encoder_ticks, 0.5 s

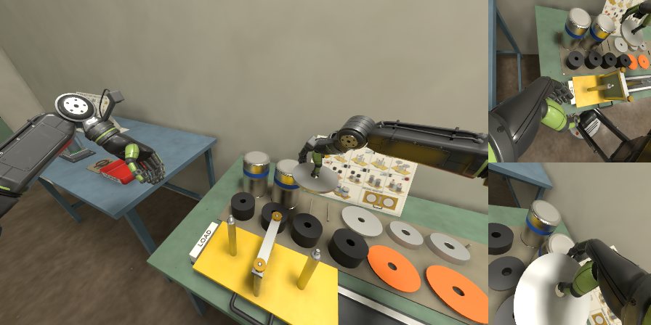R joints 116 49 -116 93 84 -49 36, 592 -234 263, 5 1 -100, 97 23 5, 55, tips 14 12 125, 24 82 125, 6 81 125, -10 43 56, -22 42 51. L joints 82 54 -54 79 114 -103 37, 452 252 334, -64 -48 -60, -76 32 56, 38, tips 15 -21 124, 21 -74 125, 4 -74 125, -12 -75 122, -28 -77 109. Torso joints 397. Base. Head 0 34. Camera 112 0 618, 82 0 -57, 0 -100 0
3369,2602,732,3108,3005,1489,2457,55,14,12,125,24,82,125,6,81,125,-10,43,56,-22,42,51,2978,2662,1429,2945,3344,874,2464,38,15,-21,124,21,-74,125,4,-74,125,-12,-75,122,-28,-77,109,397,0,0,2048,2049,2439

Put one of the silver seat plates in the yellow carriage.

3435,2482,746,3282,2901,1352,2844,40,17,50,114,22,61,122,5,62,120,-11,43,55,-21,41,52,2941,2663,1403,2970,3404,902,2683,40,15,-19,124,21,-74,125,4,-74,125,-12,-75,122,-27,-78,109,397,0,0,2048,2050,2439
